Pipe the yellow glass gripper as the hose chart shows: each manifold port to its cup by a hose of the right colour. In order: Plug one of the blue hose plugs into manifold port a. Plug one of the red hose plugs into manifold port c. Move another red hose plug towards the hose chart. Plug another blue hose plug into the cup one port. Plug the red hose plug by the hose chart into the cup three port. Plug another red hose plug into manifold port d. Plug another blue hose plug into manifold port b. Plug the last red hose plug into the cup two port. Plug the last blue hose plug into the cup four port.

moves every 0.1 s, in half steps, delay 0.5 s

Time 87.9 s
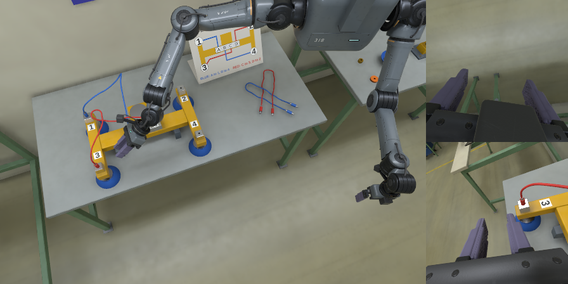C564 R411758367431558456463524590034e477685466 L668791331500600500400500499094e678743421

R596538522487514473500
R596540527487514473500
R596540529487514473500
R597538533487514472500
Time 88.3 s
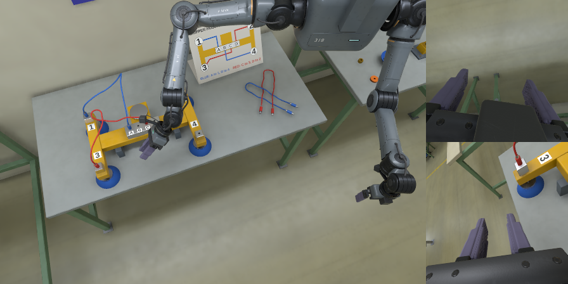C564 R430766369437563455475539589034e476681467 L668791331500600500400500499094e678743421

R594534534485514471500
R593536538487514472500
R595536539490514470500
R593534540490516470500
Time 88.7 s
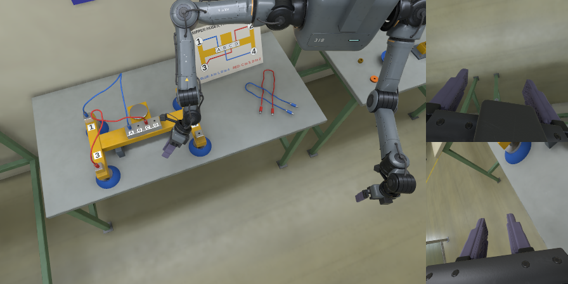C564 R455776375447571453497553585034e476679468 L668791331500600500400500499094e678743421

R592534544490516470500
R591532548490516470500
R592532550490516470500
R590532550490516470500
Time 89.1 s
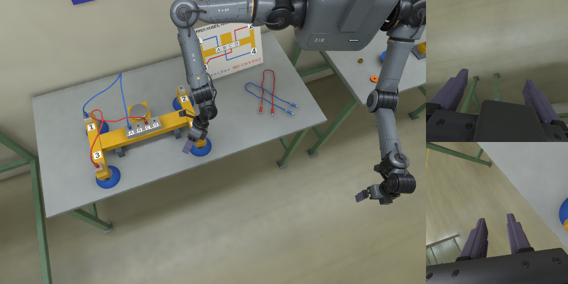C564 R476784383458577451518560578034e476678468 L668791331500600500400500499094e678743421

R587532553491516471500
R586530555493516471500
R586528557493518471500
R586528557493518473500
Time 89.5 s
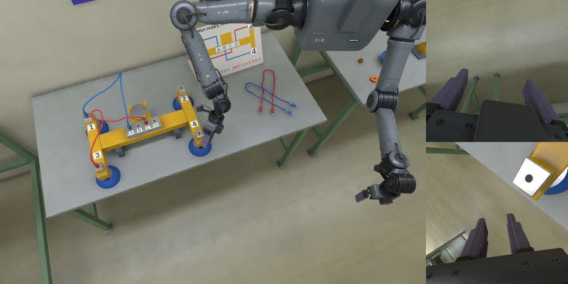C564 R494791392469580450539559570034e476679469 L668791331500600500400500499094e678743421

R585528559495518474500
R583526560495518474500
R582526562495520474500
R582526564497522474500
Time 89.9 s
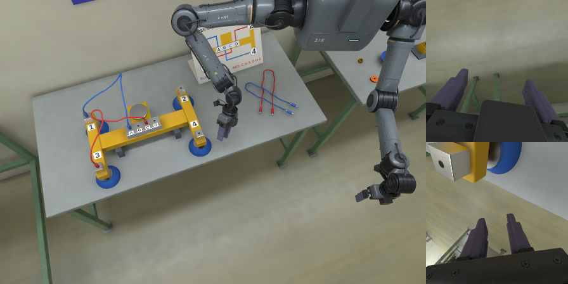C564 R517798406482583447563551559034e476686470 L668791331500600500400500499094e678743421

R580524564499522475500
R579524565500522477500
R578524565500522479500
R579524567500524479500
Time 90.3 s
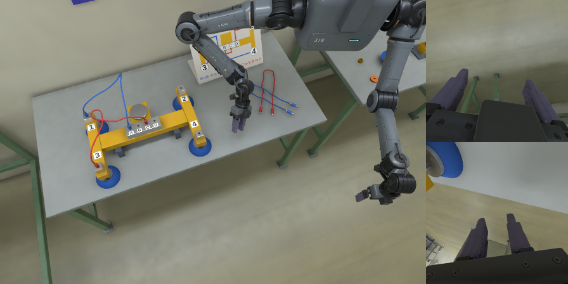C564 R535804419491584446580538546034e478699475 L668791331500600500400500499094e678743421

R576522569501526482500
R574522570502526484500
R574520570502526484500
R571518565502526486500
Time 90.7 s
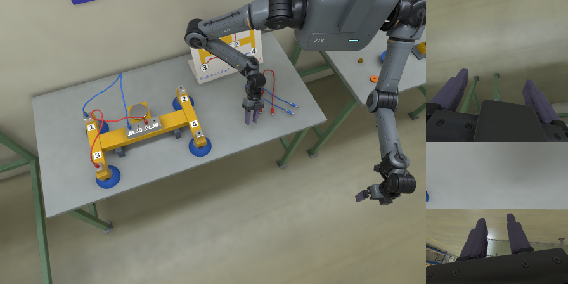C564 R553810434498585447593522531034e486717486 L668791331500600500400500499094e678743421

R566518560503526490500e584528579
R554516546504522493500e579512582
R538512533504516495500e561506556
R520506516501510498500e535506524
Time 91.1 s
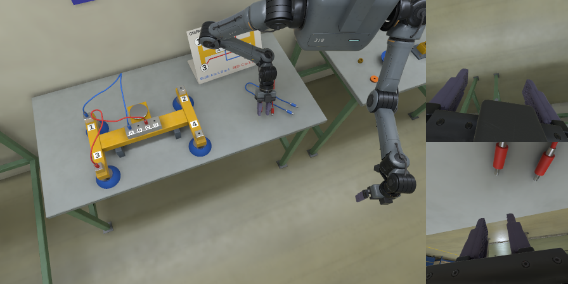C564 R570815450499585448599508512034e500732500 L668791331500600500400500499094e678743421

hold
hold
hold
R499526502508500500500
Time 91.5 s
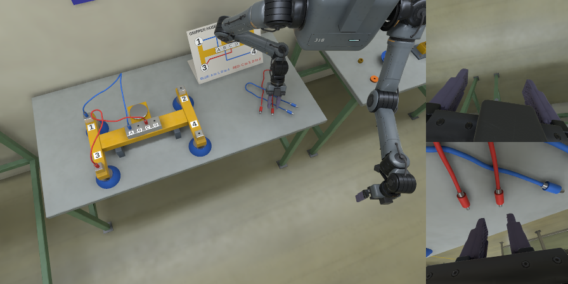C564 R583818461497586450600501495034e517738517 L668791331500600500400500499094e678743421

R499550504515500500500
R500548500511500499500
R499536502
R499522504502500499500
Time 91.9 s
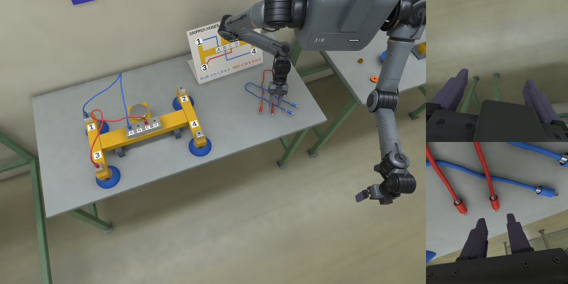C564 R585819463495587450600500491034e522739520 L668791331500600500400500499094e678743421

R499512502
hold
hold
R500500500
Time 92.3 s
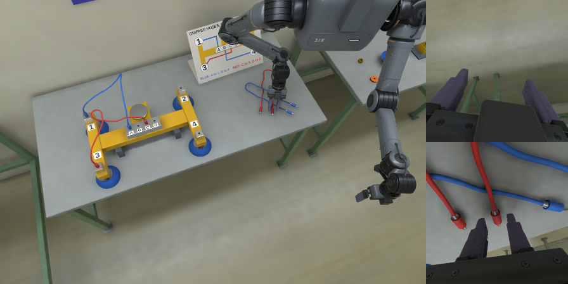C564 R585827463496590456600501491034e522741517 L668791331500600500400500499094e678743421

hold
R500500500500500500466
hold
R500500500
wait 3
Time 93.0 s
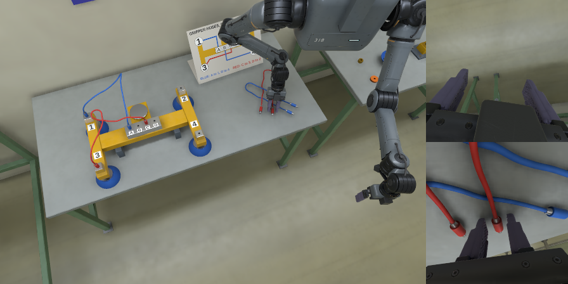C564 R585831464496590457600500491034e522741517 L668791331500600500400500499094e678743421

hold
hold
R500482500
R499462498
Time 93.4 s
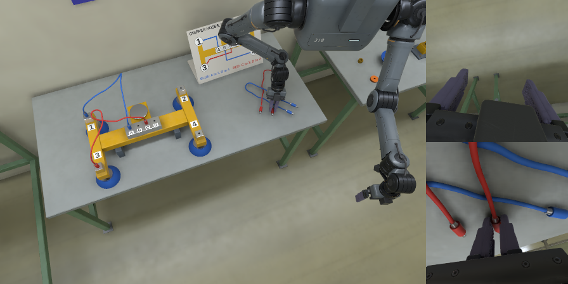C564 R585831464496590457600500491015e522741517 L668791331500600500400500499094e678743421

R499450498500494506500
R496446499498488514500e520492526
R492446500499482520500e535486547
R482446497501478527500e546478560
R472446494500478529500e548470561
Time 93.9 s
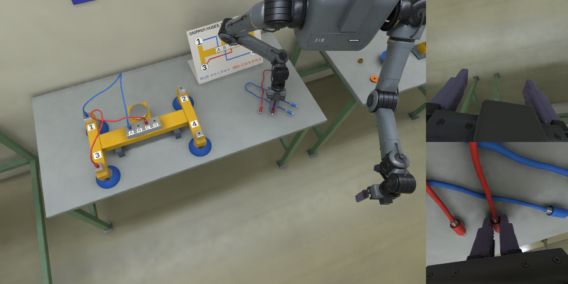C564 R585829463496590457600500491015e522741517 L668791331500600500400500499094e678743421

R467448493500478529500e546466558
R458450493502478532500e545464554
R453452491504478532500e544462550
R449456490506480531500e544460545
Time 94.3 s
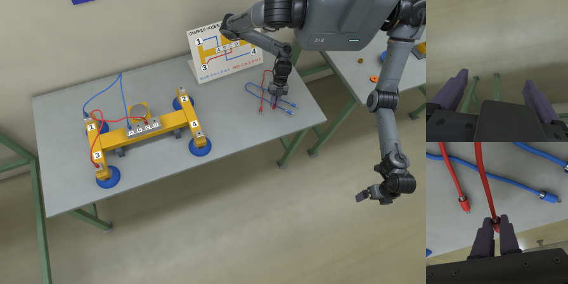C564 R584817463492590456600509500015e525738523 L668791331500600500400500499094e678743421

R444460491506480531500e534466534
R441462490507482533500e531472531
R435464488507482533500e531476523
R433466488510482532500e532474521
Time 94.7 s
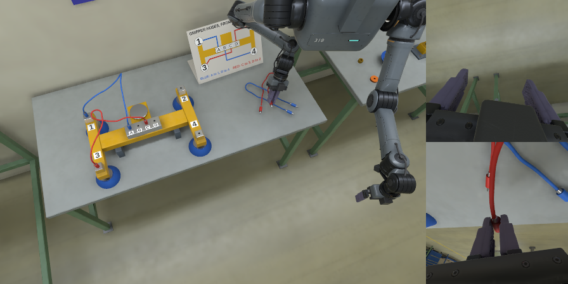C564 R577805462480587455594531517014e535731536 L668791331500600500400500499094e678743421

R429468487512484532500e527484514
R427470486512486530500e521492508
R426472484514486531500e527496507
R423474485516486531500
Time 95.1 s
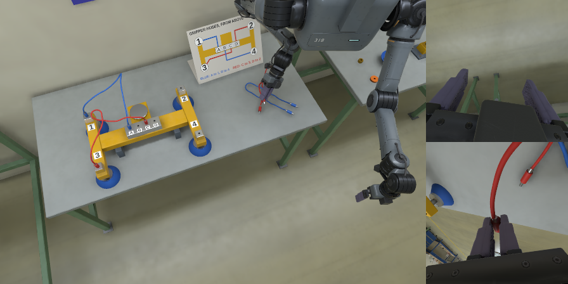C564 R566797460468584455582548531014e542723544 L668791331500600500400500499094e678743421

R421476484517486530500e456532471
R416480481519486530500e440540463
R413482478521488531500e474532474
R414482480521490529500e498522485
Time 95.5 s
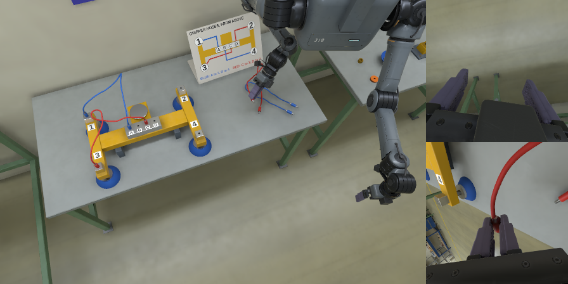C564 R551790457454578457564563545014e548719548 L668791331500600500400500499094e678743421

R414482480522488527500e518514495
R411484477524488525500e540518499
R409488477525488523500e548524491
R409490477525488523500e538530483
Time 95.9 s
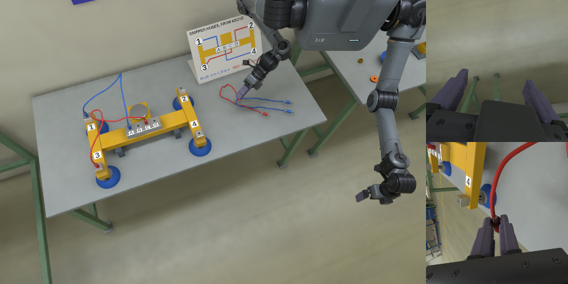C564 R531784453440570461539568561014e542724544 L668791331500600500400500499094e678743421

R407492476527488522500e502534471
R406496474530488521500e463534463
R402498471530488521500
R402500471528488518500
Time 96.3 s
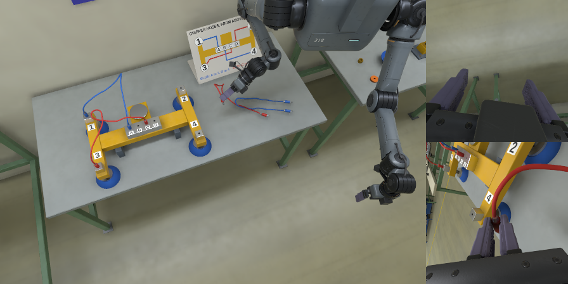C564 R511780448429562467520563575014e546728542 L668791331500600500400500499094e678743421

R404502471529488516500
R403506469531486515500
R403512467532486513500
R409514469530488510500
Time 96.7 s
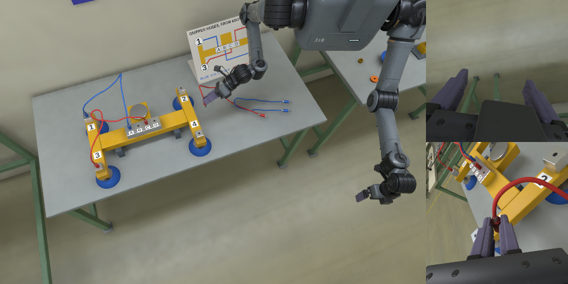C564 R490779442422556472503547588014e546735536 L668791331500600500400500499094e678743421

R421516472526488509500
R437514479521490506500
R454512485516494502500
R477508492
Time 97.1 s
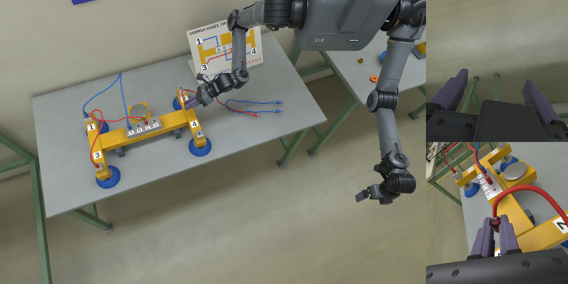C564 R468779436417551477488525596014e531738527 L668791331500600500400500499094e678743421

R495504496502498501500
hold
hold
hold
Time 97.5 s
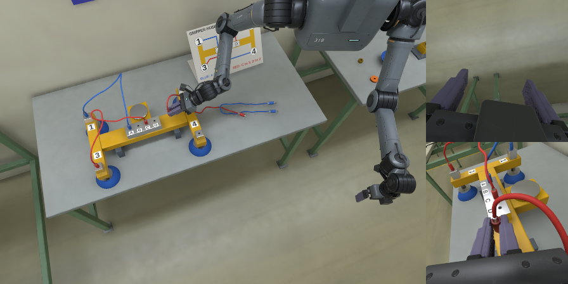C564 R450783429415550480479503598014e519736520 L668791331500600500400500499094e678743421

hold
R480500499
R457500497
R444502493499500502500
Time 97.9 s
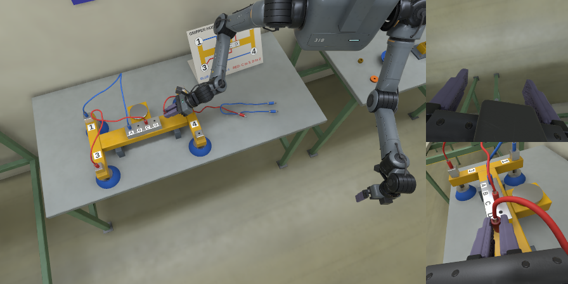C564 R447784428415550481478500597014e517736518 L668791331500600500400500499094e678743421

R444508491
R458512493498498501500
R474512497
R489512501500500500500
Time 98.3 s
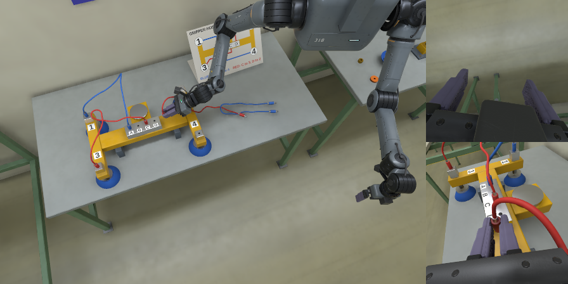C564 R444784428415550481478500597014e517736518 L668791331500600500400500499094e678743421

R498508499
R501506498
R500506500
R499508502
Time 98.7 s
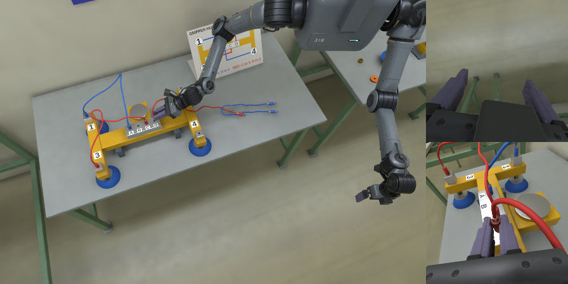C564 R433786426415548480477500597014e515737515 L668791331500600500400500499094e678743421

R499508502
R501510502
R501510502502500499500
hold
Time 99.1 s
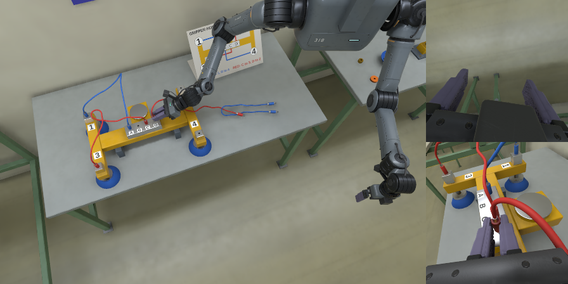C564 R432788426415548480477500597014e515738514 L668791331500600500400500499094e678743421

hold
hold
hold
R503510503501500498500
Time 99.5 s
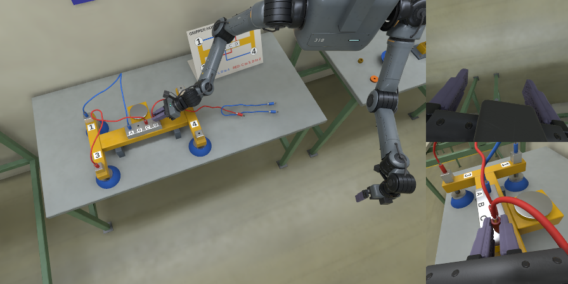C564 R432789427415548480477500597014e515738514 L668791331500600500400500499094e678743421

R503516503501500496500
R503522505
R504522507503500497500
R504526507
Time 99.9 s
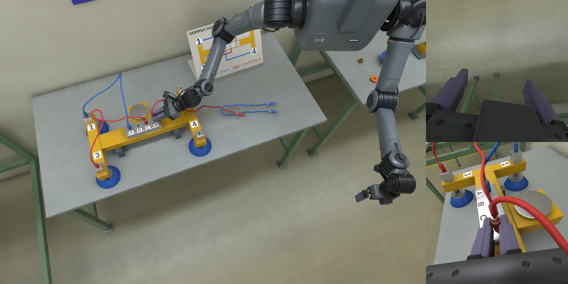C564 R432790427415548480477500597014e515738514 L668791331500600500400500499094e678743421

R506530510505500495500
hold
hold
R505514505503502497500
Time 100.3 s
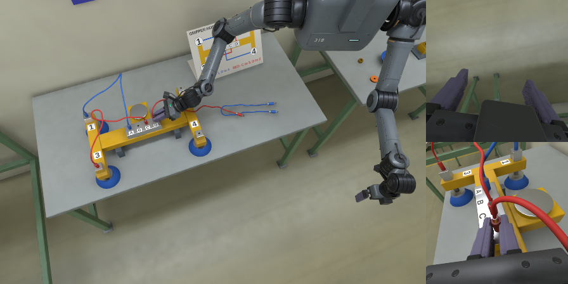C564 R432791427415549480477500597014e516739514 L668791331500600500400500499094e678743421

R503506503501502498500
R502500501
R501496498501500498500
R501494498500500500500
hold
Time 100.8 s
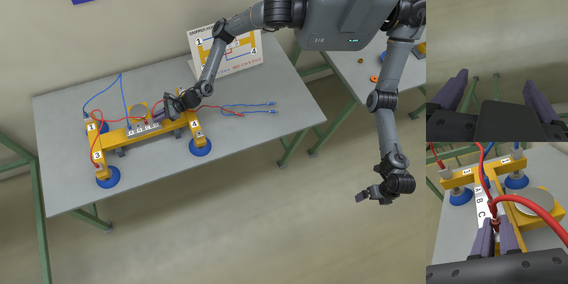C564 R432792427415549480477500597014e516739514 L667791331500600500400500499094e678743421

hold
R501494498498500501510
R501494498498500501509
hold
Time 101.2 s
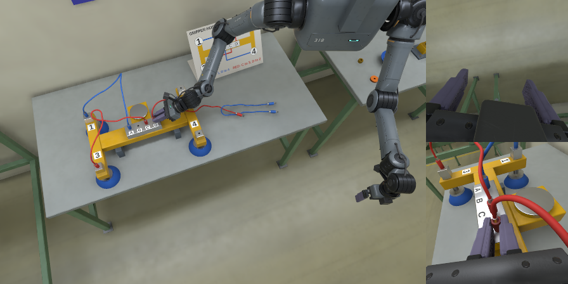C564 R432792427415549480477500597014e515739513 L668791331500600500400500499094e678743421

hold
hold
hold
hold
hold
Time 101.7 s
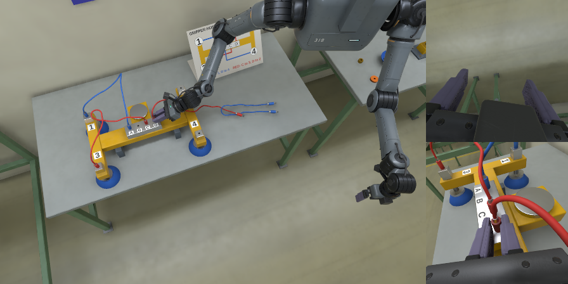C564 R432792426415549480477501597023e515739513 L668791331500600500400500499094e678743421

R515492504500500500511
R531484509501500498500
R543480510497496495500
R550478508494492490500e528490541
R553488504491488481500
R554500498486484475500
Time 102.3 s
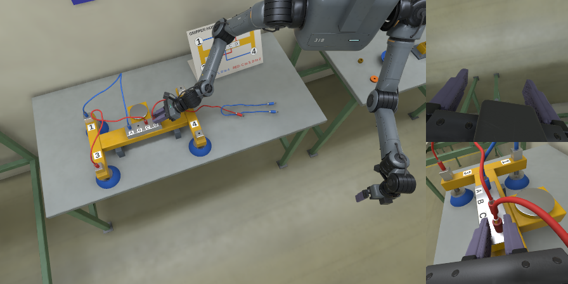C564 R432792426415549480477501597023e515739513 L668791331500600500400500499094e678743421

R559506498487480473500
R562508494489478472500
R566510495491478471500
R569514496492480469500
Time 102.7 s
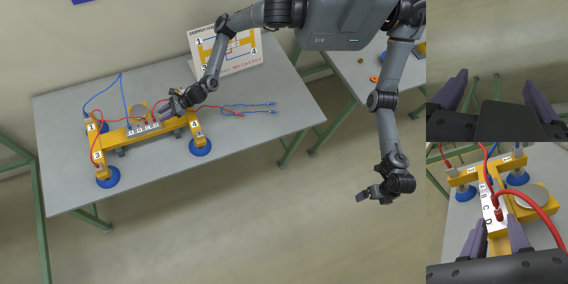C564 R441787428418552476474504597034e519737520 L668791331500600500400500499094e678743421

R576516496494480467500
R580518497498478468500e501488513
R584520498500478469500e512504503
R591522500503480468500e511508499
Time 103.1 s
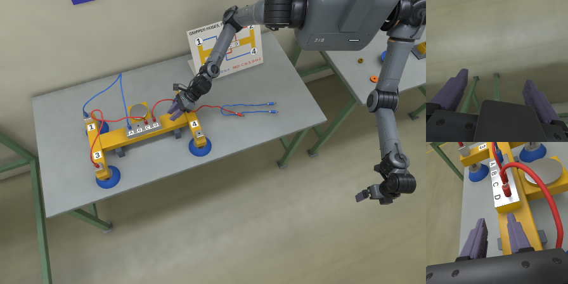C564 R454788427433563460463518591034e528734529 L668791331500600500400500499094e678743421

R598522500507480469500e492496498
R601524503510482470500e478488498
R606524508515484469500e472490494
R611526512517486469500
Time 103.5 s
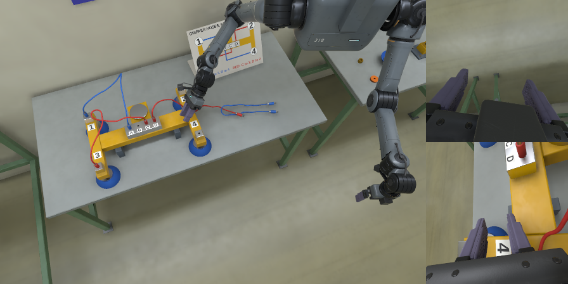C564 R470791427456574449455531584034e531731534 L668791331500600500400500499094e678743421

R613524512518490472500
R610524516522492473500
R609524520524494473500
R606522523523498475500
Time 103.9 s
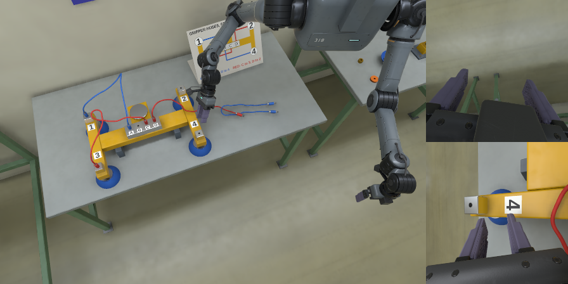C564 R489795427479583448452538579034e531731534 L668791331500600500400500499094e678743421

R607522527523500477500e474506474
R606522531524502480500e473506472
R602520536524504480500e471504471
R601518538524506480500e461498468
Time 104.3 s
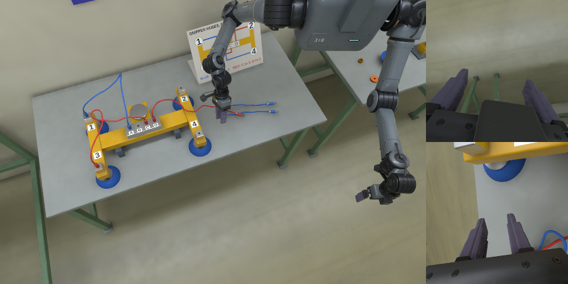C564 R516801430505592460453537580034e525730532 L668791331500600500400500499094e678743421

R600518544524508482500e472502474
R597518547523508484500e479504478
R595518553521510483500e497508489
R589518560521510485500e523512508
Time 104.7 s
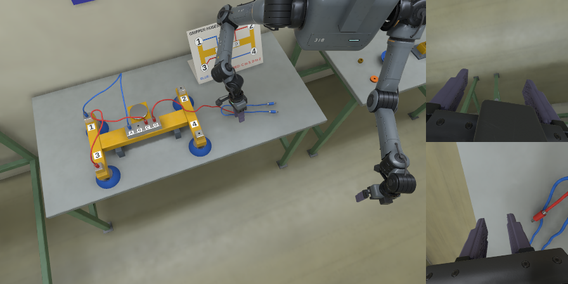C564 R540805437520595477459530586034e520732526 L668791331500600500400500499094e678743421

R585518567521510485500e539512525
R577520573518510486500
R556522576515510490500
R536520574513510491500
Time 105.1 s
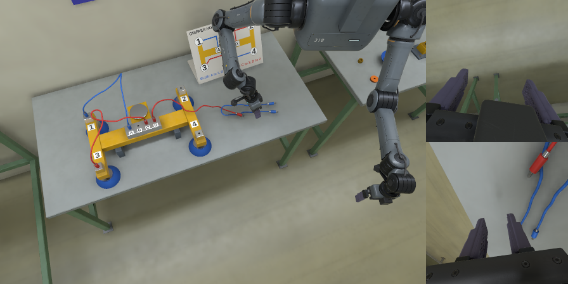C564 R562810446533594492468519593034e514732520 L668791331500600500400500499094e678743421

R512520561510508492500
R495518542507506496500
R490510520503502497500
R496502507
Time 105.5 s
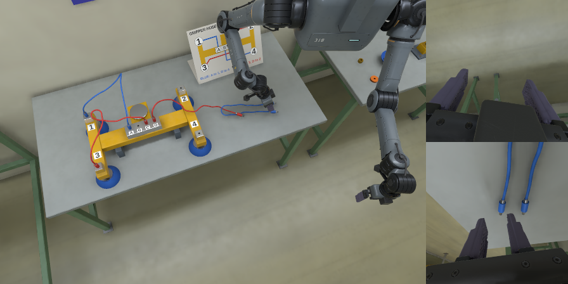C564 R581814461543590504477507597034e522734525 L668791331500600500400500499094e678743421

R499500502500500500500
R500500500
R501504498
R501526498e513512497
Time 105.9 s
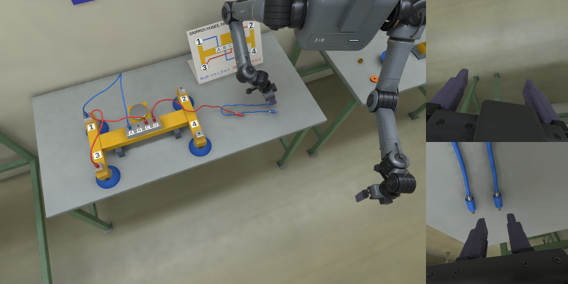C564 R585818474548588508483500599034e526729533 L668791331500600500400500499094e678743421

R502546499501500498500e521520493
R504546499
R501538498
R498524499
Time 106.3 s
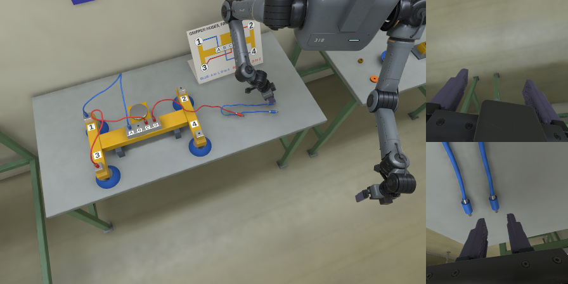C564 R584819475548587508483500599034e525728534 L668791331500600500400500499094e678743421

R500512500
hold
hold
hold
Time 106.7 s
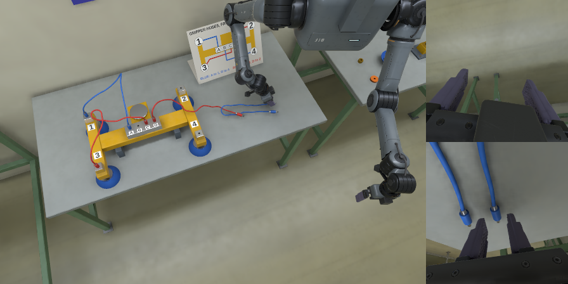C564 R585827475549587509483500599034e529731532 L668791331500600500400500499094e678743421

R499500502500500500466
hold
hold
hold
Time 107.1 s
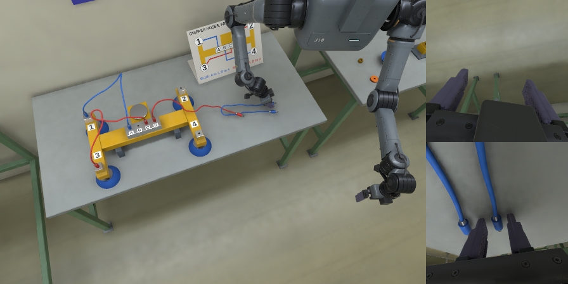C564 R585830475549587508483500599034e529733531 L668791331500600500400500499094e678743421

hold
hold
hold
hold
R500482500
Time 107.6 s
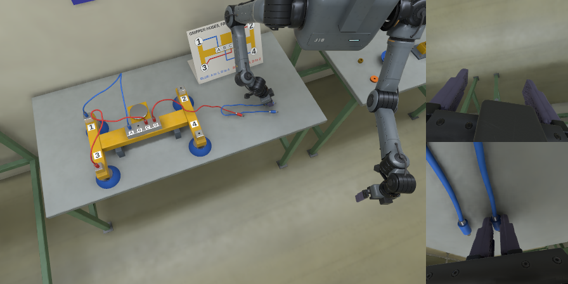C564 R585830475549587508483500599015e529733532 L668791331500600500400500499094e678743421

R499460498
R489442493
R478430488499500502500
R459428476497498503500e457478492
R439432465496496505500e442482476
R424438458496494507500e427476463
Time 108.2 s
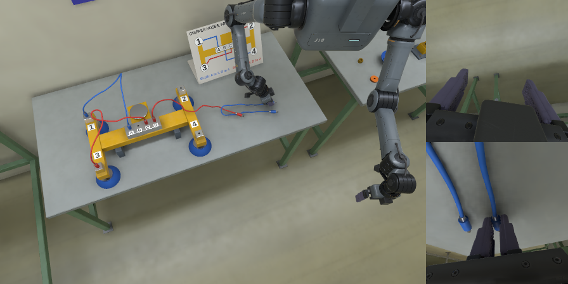C564 R585827475549587508483500599015e529732532 L668791331500600500400500499094e678743421

R417444456495494509500e408460450
R415450456492494512500e412450449
R413454453490492514500e435454463
R411458455489490516500e456462478
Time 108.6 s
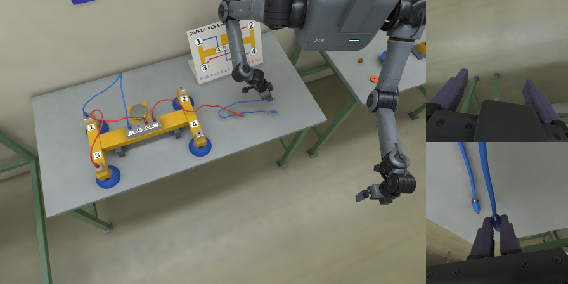C564 R580814472547588507483501599015e522727532 L668791331500600500400500499094e678743421

R409460454486490519500e469464485
R405464455485492523500
R403466454485492525500
R403468454483494524500
